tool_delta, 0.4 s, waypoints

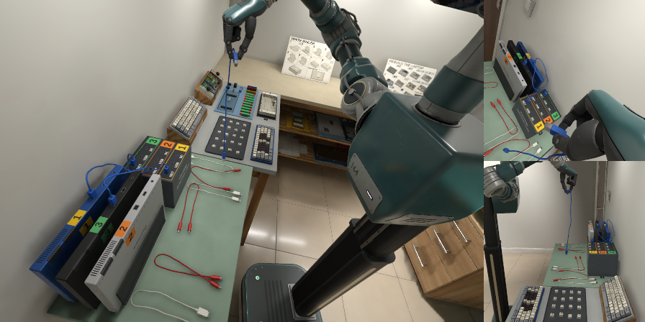R 16 205 644, 1 100 -1, -93 0 -36, 0, tips 18 36 124, 16 58 125, 6 45 62, -10 43 56, -22 42 51. Base. Camera 716, 11 68 73, 99 -16 0

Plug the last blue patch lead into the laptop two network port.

R503500500500500500500t499509497i501491497m500500500r500500500l500500500 B500500500
